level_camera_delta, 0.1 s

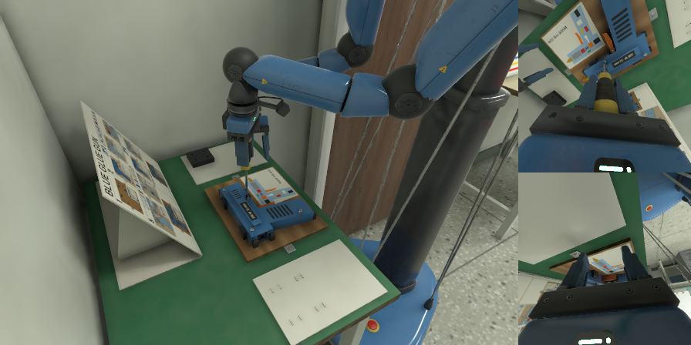R -16 605 842, 10 87 -49, 98 0 19, 60. L -38 470 655, 0 100 0, -25 0 -97, 30. Base. Camera 1432, -1 62 78, 100 1 0

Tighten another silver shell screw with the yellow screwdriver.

R499500500 L501503500500553500470 B500500500
